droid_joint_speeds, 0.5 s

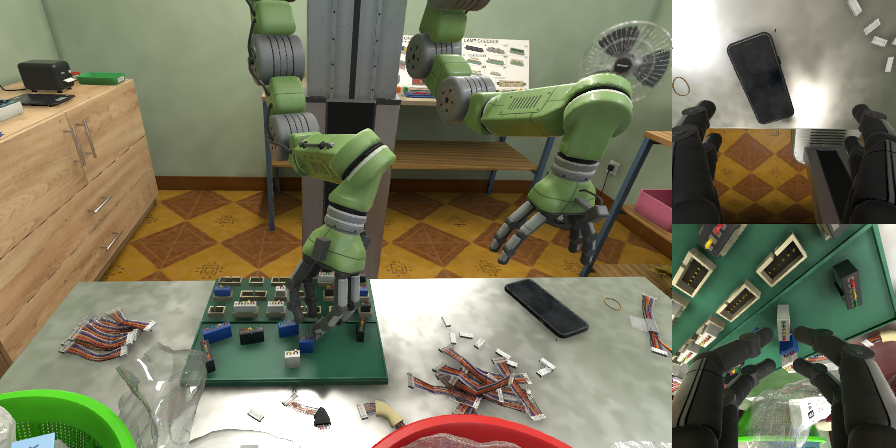R joints -22 11 13 83 120 117 108, 567 -98 58, 31 -26 -91, 64 77 0, 18, tips 18 -17 147, 18 17 146, -18 17 146, -18 -17 146. L joints 15 -22 78 51 128 137 -157, 467 302 117, 0 0 -100, 0 -100 0, 126, tips 18 74 147, 18 -74 147, -18 -74 147, -18 74 147. Torso joints 697. Base. Camera 998 -104 490, -85 6 -51, 5 100 4

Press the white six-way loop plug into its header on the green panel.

[0.00, 0.01, -0.03, -0.02, 0.03, -0.06, 0.04, 0.96, 0.000, 0.016, 0.000, 0.000, -0.014, -0.001, 0.000, -0.014, 0.000, 0.000, 0.015, 0.001, 0.00, 0.00, 0.00, 0.00, 0.00, 0.00, 0.00, 0.00, 0.000, 0.000, 0.000, 0.000, 0.000, 0.000, 0.000, 0.000, 0.000, 0.000, 0.000, 0.000, 0.000, 0.000, 0.000, 0.000]
